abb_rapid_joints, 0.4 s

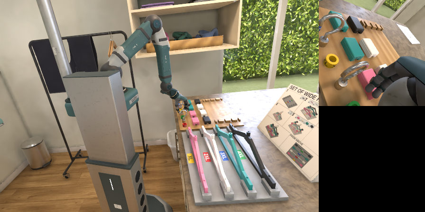R joints 46 46 133 -36 0, 367 -301 74, 0 0 -100, 69 -72 0, 38, tips 15 20 124, 21 73 126, 4 73 126. Torso joints 852. Base. Camera -740 -528 603, 87 31 -39, 29 -95 -10
MoveAbsJ [46.4,45.8,132.7,-35.5,-0.2], vmax, fine, tool0;
g_MoveTo 37.9;
Set_thumb [15.1,20.2,124.0];
Set_index [21.3,72.9,125.8];
Set_middle [3.8,73.3,125.7];
Set_torso [852.2];
Set_base [0.0,0.0,0.0];

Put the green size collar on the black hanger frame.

MoveAbsJ [46.5,51.5,130.1,-38.7,-0.2], vmax, fine, tool0;
g_MoveTo 37.5;
Set_thumb [15.3,20.1,124.0];
Set_middle [3.9,73.3,125.7];
